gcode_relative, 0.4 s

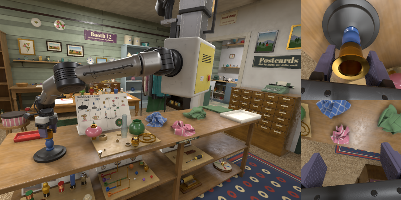R 351 -434 587, 0 0 -100, 0 -100 0, 94. L 556 517 134, 0 0 -100, 47 -88 0, 52. Base. Camera -319 811 524, 56 -80 -23, -81 -58 6

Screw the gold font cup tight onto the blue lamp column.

T2 G91 G1 X0.3 Y0.1 Z-0.3 A0.0 B0.0 C-12.1 S62.5
